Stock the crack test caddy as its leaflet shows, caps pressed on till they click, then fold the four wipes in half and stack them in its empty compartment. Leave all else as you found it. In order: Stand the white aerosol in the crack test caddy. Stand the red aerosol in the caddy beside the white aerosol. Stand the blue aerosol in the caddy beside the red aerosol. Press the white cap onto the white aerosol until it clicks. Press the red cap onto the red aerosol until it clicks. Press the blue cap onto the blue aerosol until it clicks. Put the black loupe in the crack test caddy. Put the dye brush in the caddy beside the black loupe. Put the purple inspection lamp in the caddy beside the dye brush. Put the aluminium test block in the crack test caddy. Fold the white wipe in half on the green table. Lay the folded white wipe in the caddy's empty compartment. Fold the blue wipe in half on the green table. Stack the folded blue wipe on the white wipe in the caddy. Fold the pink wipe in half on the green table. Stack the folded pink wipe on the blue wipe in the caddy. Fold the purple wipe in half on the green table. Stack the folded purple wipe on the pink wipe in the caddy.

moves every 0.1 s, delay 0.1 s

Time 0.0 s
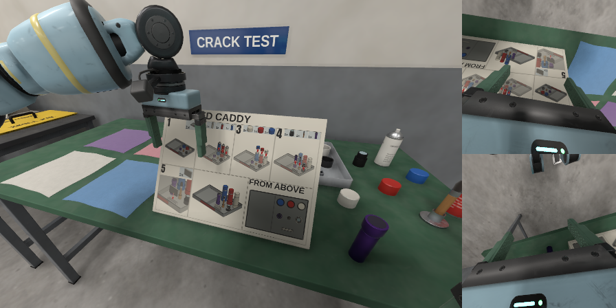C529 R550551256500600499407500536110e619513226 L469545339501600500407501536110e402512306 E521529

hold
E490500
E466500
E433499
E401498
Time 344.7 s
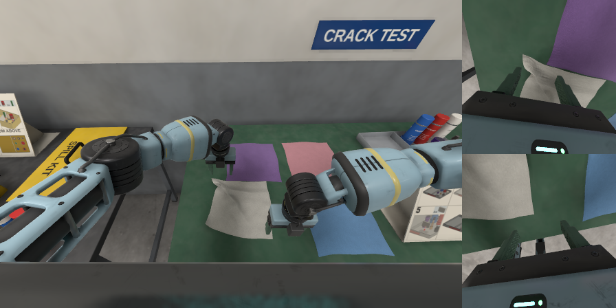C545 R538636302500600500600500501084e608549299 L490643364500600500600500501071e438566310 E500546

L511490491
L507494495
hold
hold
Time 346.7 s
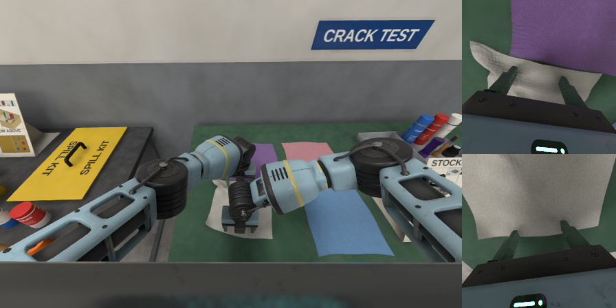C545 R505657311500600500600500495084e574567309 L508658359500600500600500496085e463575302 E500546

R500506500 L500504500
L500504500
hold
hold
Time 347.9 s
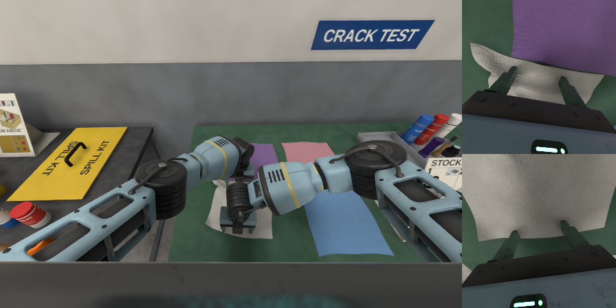C545 R504659311500600500600500496084e572569309 L507658359500600500600500495085e463576302 E500546

hold
R500502500500500500497 L499503499500500501497
hold
R500502500500500500497 L498503500500500501497
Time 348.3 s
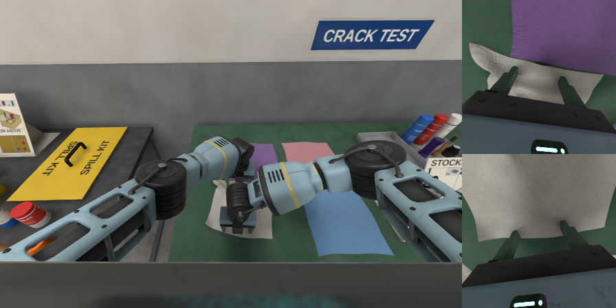C545 R504659311500600500600500496082e572569309 L507658359501600500600499495082e463576302 E500546

hold
R500502500500500500497 L498503500500500501497
hold
R501502500499500501497 L497503500499500501497
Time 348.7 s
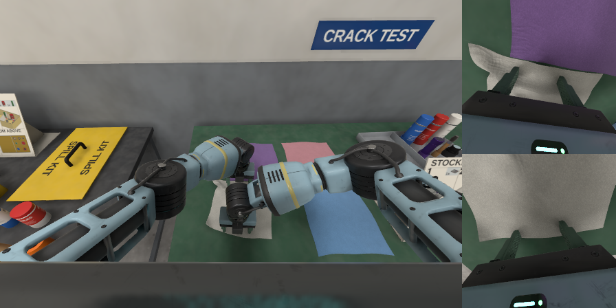C545 R504659311500600501600500496078e572569309 L508658359501600500600499495078e462576302 E500546

hold
R500502500500501500497 L498503499500499502497
hold
R500502500500500500497 L497503500500500501497
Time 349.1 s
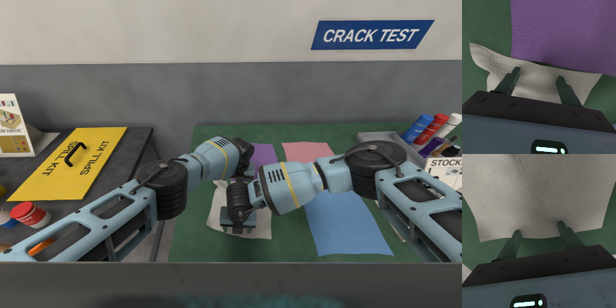C545 R504659311500600500600500495073e572569309 L508658359500600500600500496073e463576302 E500546

R500502501
R500502501500500500497 L496503500500500501497
hold
R500502500500500500497 L497503500499500501497
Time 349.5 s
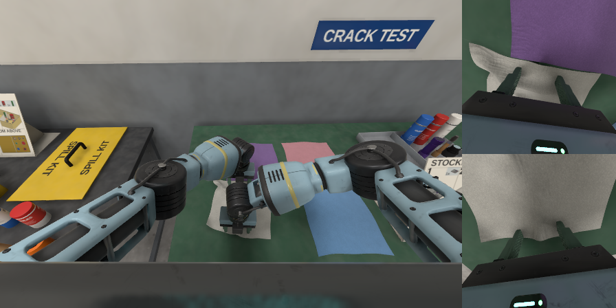C545 R504659311500600500600500496069e572569309 L508658359501600501600499495069e462576302 E500546

hold
R501502500500500500497 L497503500500500501497
hold
R500502501500500500497 L497503500500500501497
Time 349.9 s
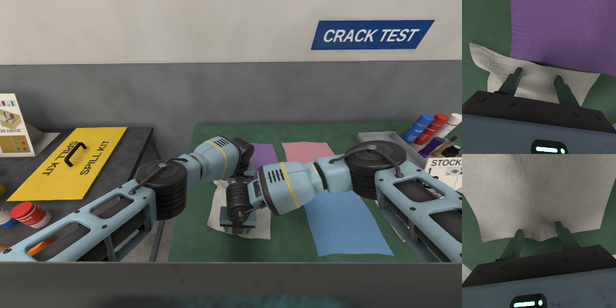C545 R504659311500600500600500496064e572569309 L508658359501600500600499495065e463576302 E500546

hold
R500502500500500500497 L498503500500500501497
hold
R500502500500501500497 L497503500500500501497
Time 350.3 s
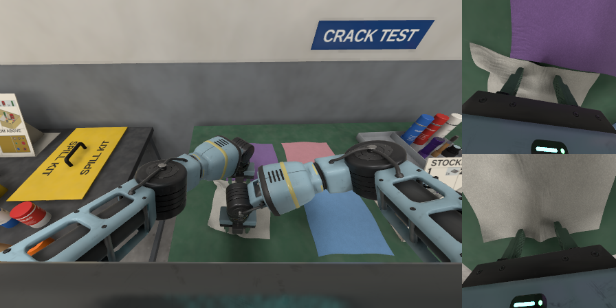C545 R504659311500600500600500496060e572569309 L508658359501600500600499495061e463576302 E500546

hold
R501502500500500500497 L497503500499499501497
hold
R500502501500500500497 L498503499500500501497
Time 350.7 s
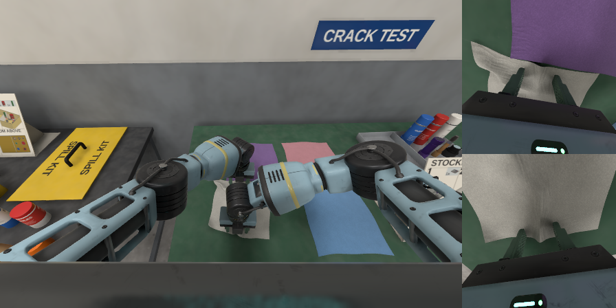C545 R504659311500600500600500495055e572569309 L508658359501600500600499496057e463576302 E500546

hold
R500502500500500500497 L497503500500500501497
hold
R501502500500500500497 L497503499499500501497
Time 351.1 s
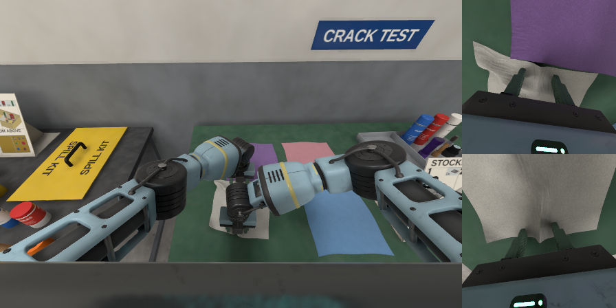C545 R504659311500600500600500496051e572569309 L508658359501600500600499495053e463576302 E500546

hold
R500502501500500500497 L497503499500500501497
Re499498501
R500502500500501500497 L498503500500500501497
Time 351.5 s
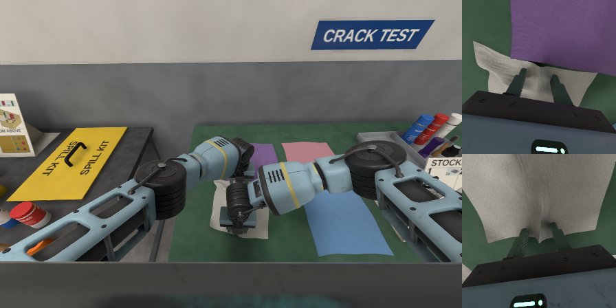C545 R504659311500600500600500496046e572569309 L507658359501600500600499495049e462576302 E500546

hold
R500502500500500500497 L497503500499500501497
hold
R500502500500500500497 L497503500500499501497
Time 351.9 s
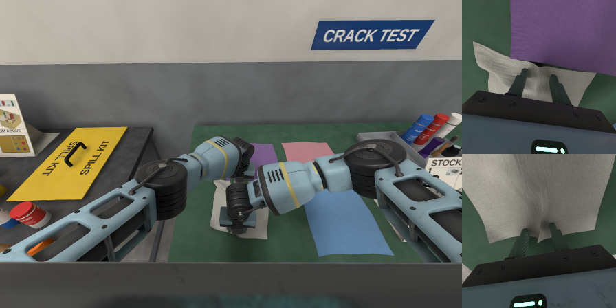C545 R504659311500600500600500495042e572568310 L508658359501600500600499495045e463576302 E500546

hold
R500502500500500500497 L497503500500500501497
hold
R500502500500500500497 L497503500500500501497
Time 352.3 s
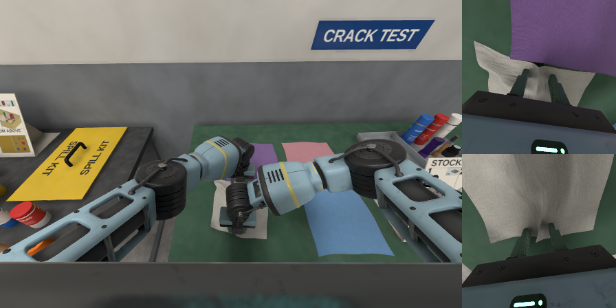C545 R504659311500600501600500495037e572568309 L508658359501600500600499495041e463576302 E500546

hold
R500502500499500500497 L497503500499500501497
hold
R501502501500500500497 L497503499500500501497
